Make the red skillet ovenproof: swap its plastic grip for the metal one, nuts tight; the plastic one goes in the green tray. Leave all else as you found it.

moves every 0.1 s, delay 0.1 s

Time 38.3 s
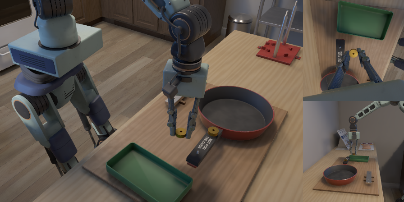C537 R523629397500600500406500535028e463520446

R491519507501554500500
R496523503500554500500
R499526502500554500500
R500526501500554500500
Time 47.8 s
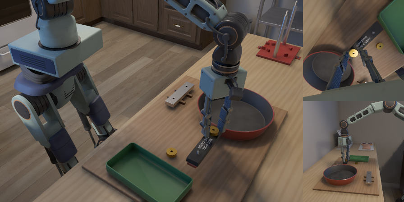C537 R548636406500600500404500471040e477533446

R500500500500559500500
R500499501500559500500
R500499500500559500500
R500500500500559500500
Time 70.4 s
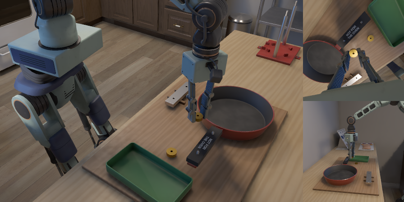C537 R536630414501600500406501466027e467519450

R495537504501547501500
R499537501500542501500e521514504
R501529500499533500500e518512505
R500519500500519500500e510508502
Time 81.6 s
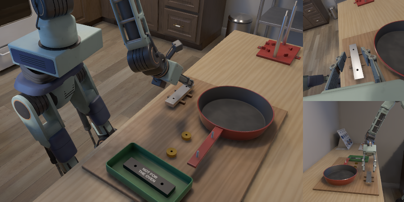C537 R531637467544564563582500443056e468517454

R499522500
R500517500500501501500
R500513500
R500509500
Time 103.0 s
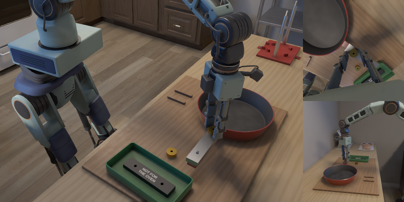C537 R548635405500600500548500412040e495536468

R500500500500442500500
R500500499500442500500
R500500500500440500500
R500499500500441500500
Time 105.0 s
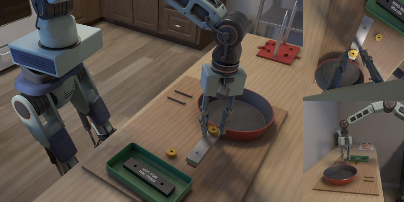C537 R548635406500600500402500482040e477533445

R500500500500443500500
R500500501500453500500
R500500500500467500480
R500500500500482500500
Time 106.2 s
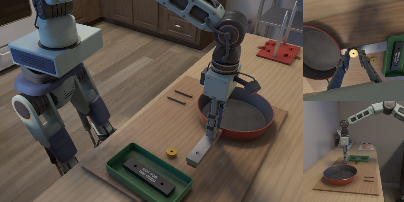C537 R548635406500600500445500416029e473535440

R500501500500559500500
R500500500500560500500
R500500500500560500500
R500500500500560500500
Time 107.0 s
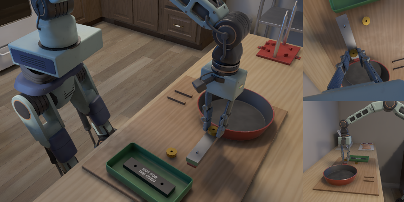C537 R548635405500600501430499572029e480532450

R500500500499558500500
R500500500499559500500
R500500500500560500500
R500500500500560500500
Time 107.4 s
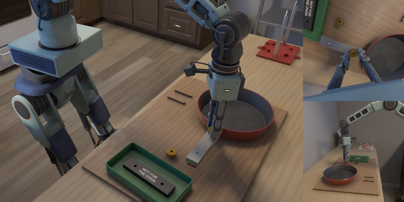C537 R548635405500600501512499599029e484532455

R500500500500559500500
R500500500500559500500
R500500500500558500500
R500500500500559500500
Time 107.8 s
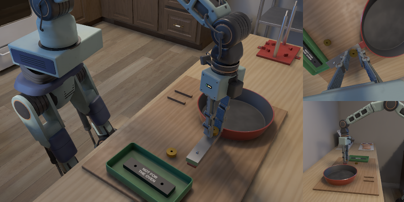C537 R548636405500600501586499552029e488532459

R500500500500559500500
R500500500500560500500
R500500500500560500500
R500500500500560500500
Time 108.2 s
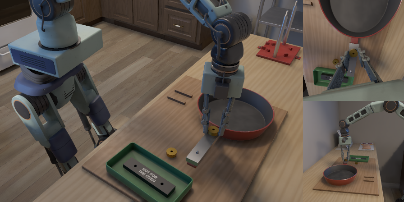C537 R548636405500600501594500466029e491534464

R500500500500560500500
R500500500500559500500
R500500500500558500500
R500500500500560500500e510508511
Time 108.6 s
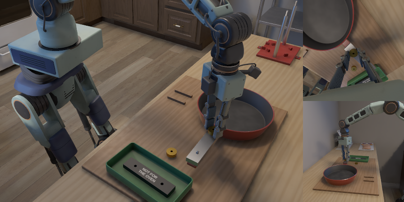C537 R548636405500600500532500405029e495536468

R500500500500560500500
R500500500500558500500
R500500500500546500500
R500500500500534500511
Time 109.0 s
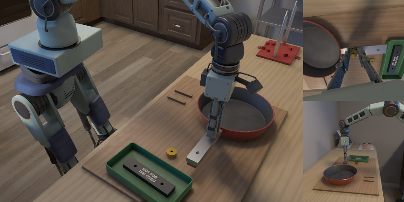C537 R548636405500600500448500414029e499539473

R500500500500518500500
hold
hold
hold
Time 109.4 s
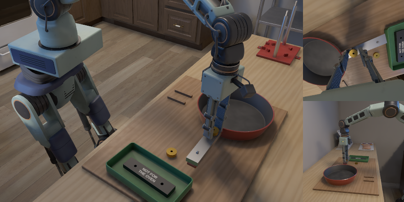C537 R548636405500600500430500428040e500541474

hold
R500500500500475500500
R500500500500450500500
R499500500500440500500
R499500500500441500500
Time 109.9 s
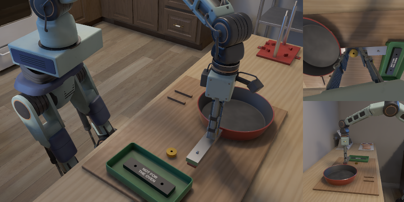C537 R548636405500600500471500404040e498539472

R500499500500441500500
R500500500500441500500e494495492
R500500500500441500500
R500500500500440500500
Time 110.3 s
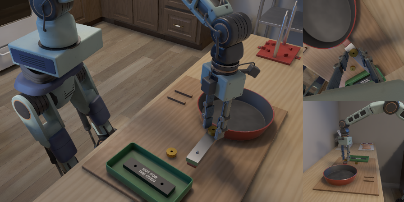C537 R548636405500600500566500425040e494535468

R500500500500441500500
R500500500500441500500
R500500500500441500500
R500500500500441500500
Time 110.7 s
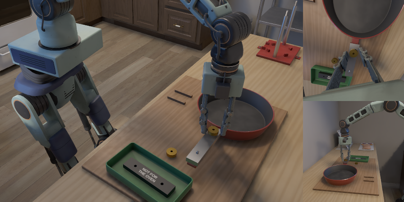C537 R548636405500600500600500494040e491533464

R500500500500441500500
R500500500500441501500
R500500500500441501500
R500500500500441500500
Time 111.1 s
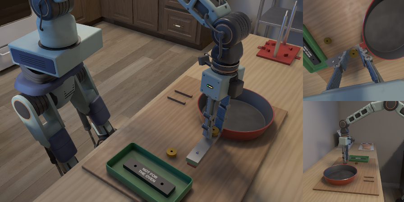C537 R548636405500600500566500575040e487532459

R500500500500441500500
R500500500500441500500
R500501500500442500500
R500500500500442500500
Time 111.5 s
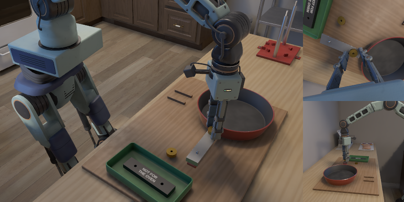C537 R548636406500600500483500598040e483532454

R500500500500441500500
R500500500500440500500
R500500500500442500500
R500500500500440500500
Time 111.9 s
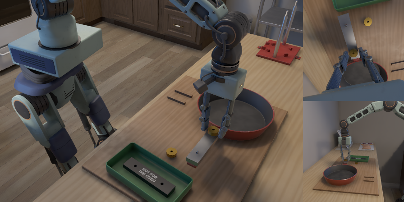C537 R548636406500600500408500538040e479532448

R500500500500441501500
R500500500500440501500
R500501500500441500500
R500501500500444500500
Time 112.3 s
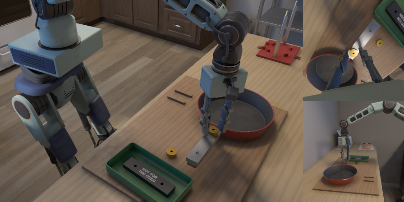C537 R548636406500600500408500462040e476534444

R500500500500453500500
R500500500500467500480
R500500500500482500500
R500500501
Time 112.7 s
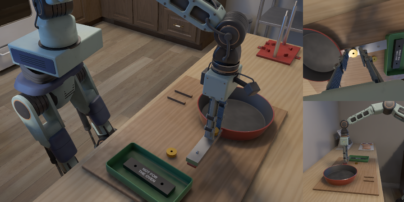C537 R548636406500600500447500415037e474535440

hold
hold
hold
hold
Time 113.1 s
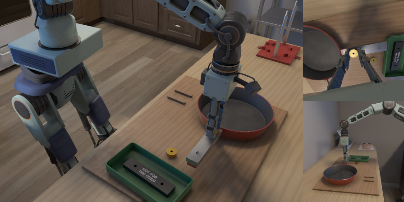C537 R548636406500600500449500414028e473535440

hold
R500500500501525500500
R500500500501550500500
R500500500500559499500
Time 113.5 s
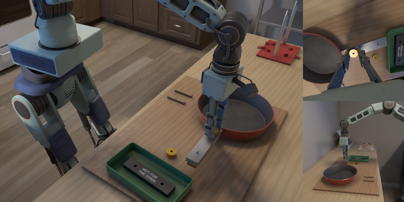C537 R548636406499600501429500430028e474535441

R500500500500559499500
R500500500500560499500
R500500500500559499500
R500500500500559499500e509495514
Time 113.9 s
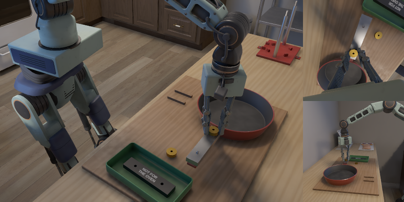C537 R548636406500600501401499512028e477533446

R499500500500560499500
R499500500499559500500
R499500500499559500500
R500500500499558500500
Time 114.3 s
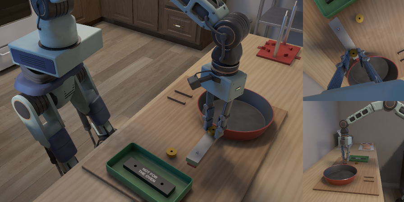C537 R548636405500600501457499590028e482532452

R500500501500559500500
R500500501500559501500
R500500501500559501500
R500500501500560500500
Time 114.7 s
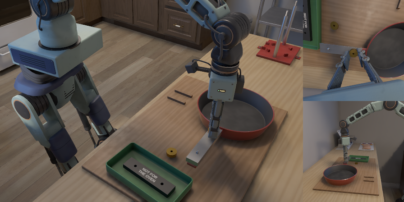C537 R548636405500600501545499589028e486532457

R500500501500559500500
R500500501500558500500
R500500501500559500500
R500500501500560500500
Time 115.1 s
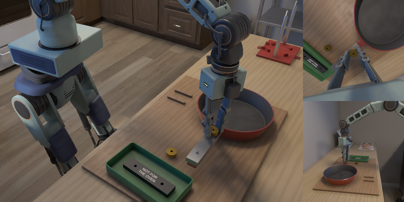C537 R548636405500600500595500533028e489533461

R500500501500560500500
R500500501500559500500
R500500501500559500500
R500500501500559500500
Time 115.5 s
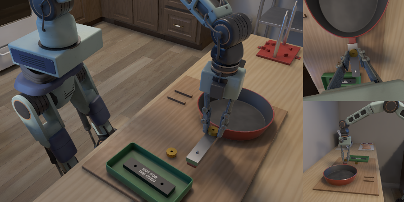C537 R548636405500600500584500446028e492534465

R500500501500560500500
R500500501500560500500
R500500501500559500500
R500500501500559500500e510509511
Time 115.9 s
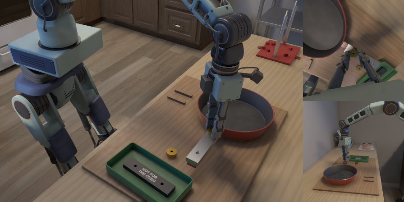C537 R548636405500600500510500400028e496537470

R500500500500558500500
R500500500500547500500
R500500500500533500512
R500499501500518500500
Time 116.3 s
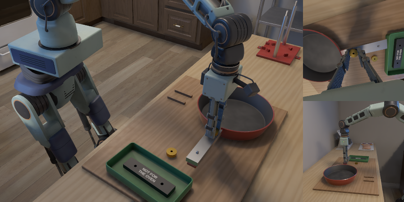C537 R548636405500600500438500422028e500540473

hold
R500500500
hold
hold
hold
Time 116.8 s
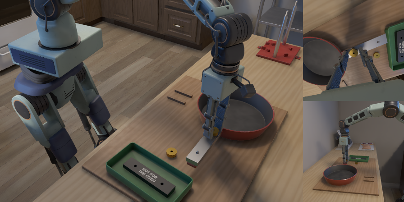C537 R548636405500600500430500428040e500541474

R499500500500475500500
R499500499500450500500
R499499499500442500500
R500500500500441500500
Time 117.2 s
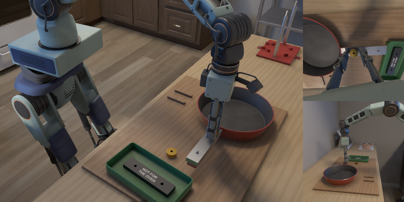C537 R548636405500600500471500404040e499539472

R501500500500441500500
R500500499500441500500
R500500500500440500500
R500500500500440500500
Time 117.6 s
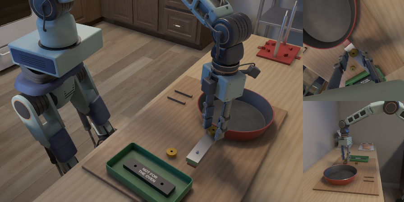C537 R548636405500600500557500418040e495536468

R500500500500441500500e493496492
R500500500500440500500
R500500500500441500500
R499500499500441500500
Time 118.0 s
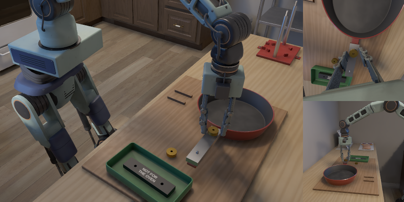C537 R548636405500600500600500494040e491534464

R499500500500441500500
R500500501500441501500
R500500500500440501500
R500500500500441500500
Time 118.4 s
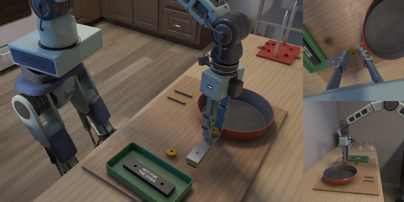C537 R548636405500600500567500574040e487532459

R500500500500440500500
R500500500500440500500
R500500500500442500500
R500500500500441500500
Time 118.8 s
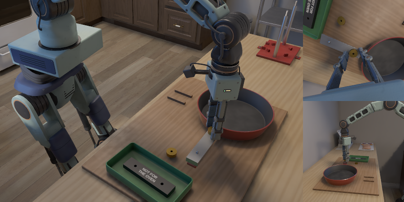C537 R548636405500600500483500599040e483532454

R500500500500441500500
R500501500500442501500
R500501500500440501500
R500500500500440500500
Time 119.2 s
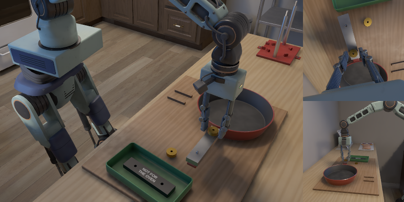C537 R548636406500600500407499537040e479533448

R500499500500442500500
R500500500500441500500
R500501500500441500500
R500501500500443500500
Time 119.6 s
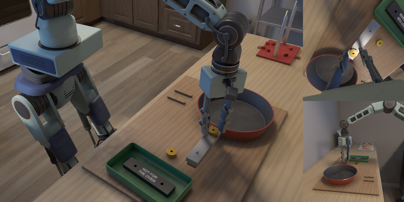C537 R548636406500600500408500461040e476534444

R500500500500453500500
R500500500500467500480
R500500500500483500500
hold
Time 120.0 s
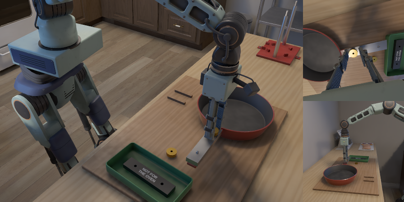C537 R548636406500600500448500415038e473535440

hold
hold
hold
R499500500501500500492
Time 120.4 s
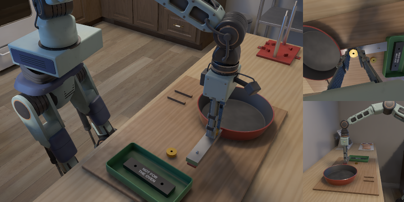C537 R548636406500600500449500414027e473535440

hold
hold
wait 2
R500500500501524500500
R500500500501549500500
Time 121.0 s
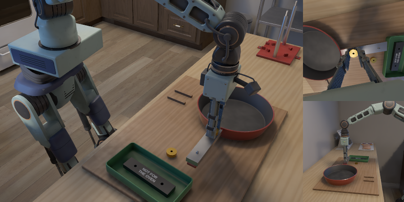C537 R548636406500600500449500414027e473535440

R500500500500557500500
R499500500500558500500
R499500500500558500500
R499500500500557499500
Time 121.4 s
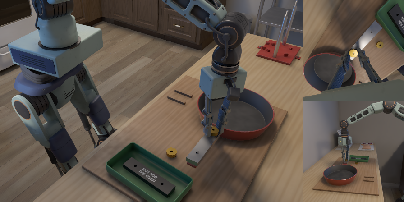C537 R548636406500600500403500476027e476534444

R499500500500557499500
R499500500500557499500
R499500500500558499500
R499500500500558500500e510497514
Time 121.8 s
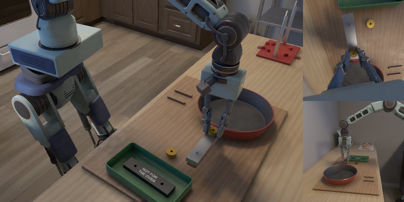C537 R548636405500600501419499558027e480532449

R499500500500557500500
R499500500500558500500
R499500500500558500500
R499500500500558500500
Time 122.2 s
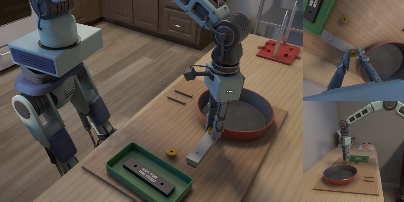C537 R548636405500600501493499600027e484532454

R499500500500557500500
R499500500500558500500
R499500500500557500500
R499500500500556500500
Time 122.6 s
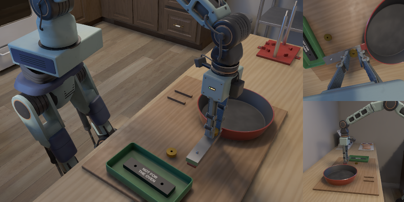C537 R548636405500600501573499568027e487532459

R500500501500558500500
R500500501500558500500
R500500500500557500500
R500500500500557500500
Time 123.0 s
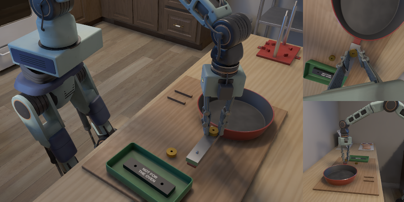C537 R548636405500600501599500488027e491534464

R500500500500557500500
R500500500500558500500
R500500500500558500500
R500500500500556500500
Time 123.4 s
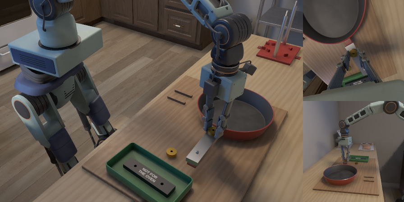C537 R548636405500600501555501417027e495536468

R500499500500548500500e508507510
R500499500500541500500
R500500500500532500500
R500500500500524500500
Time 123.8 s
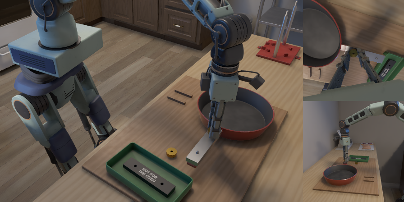C537 R548636405500600501485501401027e498539471

R500500500500515500500
hold
hold
R500500500500513500500
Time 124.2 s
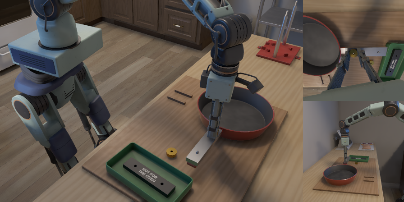C537 R548636405500600501464501407027e499540472

R500500500500523500500
R500500500500518500500
hold
hold
